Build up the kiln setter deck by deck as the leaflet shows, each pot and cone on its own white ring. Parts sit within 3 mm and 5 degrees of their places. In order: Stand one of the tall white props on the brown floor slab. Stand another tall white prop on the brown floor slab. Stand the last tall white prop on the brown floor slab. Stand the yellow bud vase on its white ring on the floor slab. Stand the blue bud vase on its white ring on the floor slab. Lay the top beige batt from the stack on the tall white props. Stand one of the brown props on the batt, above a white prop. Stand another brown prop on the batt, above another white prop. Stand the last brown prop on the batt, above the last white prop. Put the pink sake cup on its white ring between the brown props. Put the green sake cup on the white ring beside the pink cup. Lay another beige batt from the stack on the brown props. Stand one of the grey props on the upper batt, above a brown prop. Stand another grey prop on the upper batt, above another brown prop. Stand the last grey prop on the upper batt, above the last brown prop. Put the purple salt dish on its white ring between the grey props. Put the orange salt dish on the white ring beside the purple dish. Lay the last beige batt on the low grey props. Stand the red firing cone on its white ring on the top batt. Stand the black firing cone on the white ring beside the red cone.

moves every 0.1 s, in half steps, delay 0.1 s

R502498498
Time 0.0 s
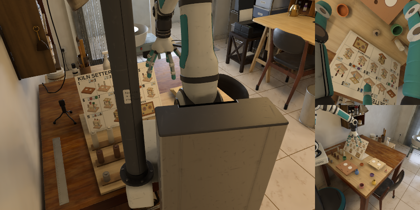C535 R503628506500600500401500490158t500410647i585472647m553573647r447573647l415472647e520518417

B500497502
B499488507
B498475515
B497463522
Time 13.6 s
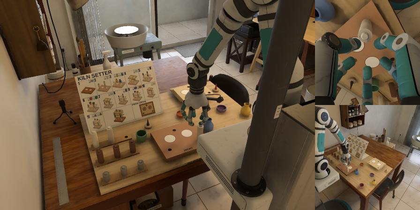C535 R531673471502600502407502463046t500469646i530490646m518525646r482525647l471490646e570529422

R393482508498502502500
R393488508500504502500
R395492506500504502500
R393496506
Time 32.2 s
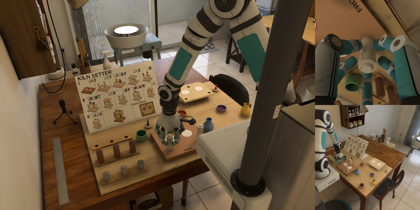C535 R506690455500600500404500471040t500472646i527491647m516522647r484523646l474492646e549538427

R508438501t500495500i505499500m503505500r497504501l495498500
R530426515i504499500m503504500
R555434534
R575452547
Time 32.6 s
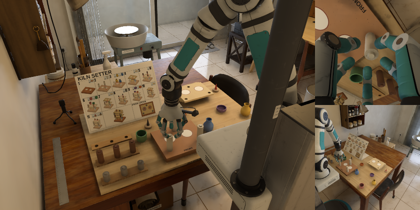C535 R512676459499600500404499471049t500467646i531490647m519526647r481526647l469490646e561532422

R586470553
R590482556
R592490556
R593494559
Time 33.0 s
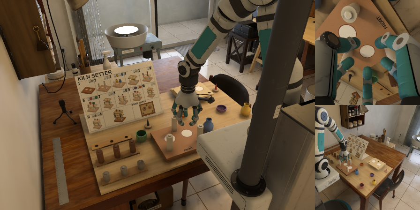C535 R530672470499600500404499471050t500467646i531490647m519527647r481526647l469490646e571529422

R593496559
R593500559
R593502559
R594504557
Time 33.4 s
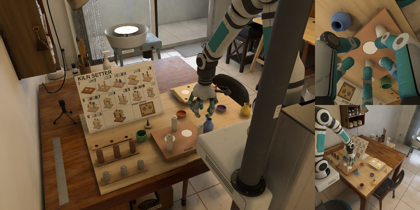C535 R550671483499600499404499471050t500467646i531490647m519527647r481526647l469490646e576529425

R592504556
R591506558
R593508559
R593508559
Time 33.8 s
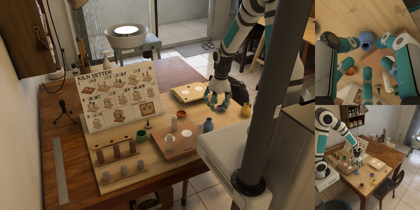C535 R569672495499600500404499471050t500467646i531490647m519527647r481526647l469490646e581531432

R591510558
R591510558
R591510558
R592510556
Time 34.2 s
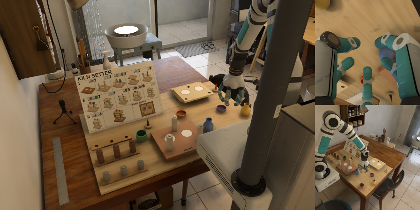C535 R588675508499600500404499471050t500467646i531490647m519527647r481526647l469490646e588535441

R592512556
R590512556
R586512553
R572510543
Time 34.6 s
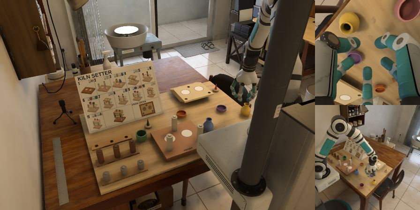C535 R607677520499600499404499471050t500467646i531490647m519527647r481526647l469490646e595541451

R551508531
R526502515
R508500503
R500498498
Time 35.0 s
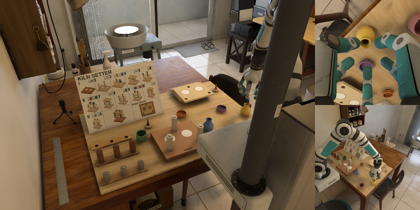C535 R614679524499600500404499471050t500467646i531490647m519527647r481526647l469490646e599543454

hold
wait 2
R498498498
R496498497
hold
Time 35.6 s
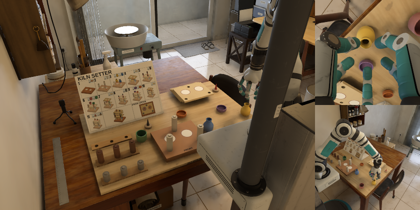C535 R614679524500600500404500471050t500467646i531490647m519527647r481526647l469490646e598543454

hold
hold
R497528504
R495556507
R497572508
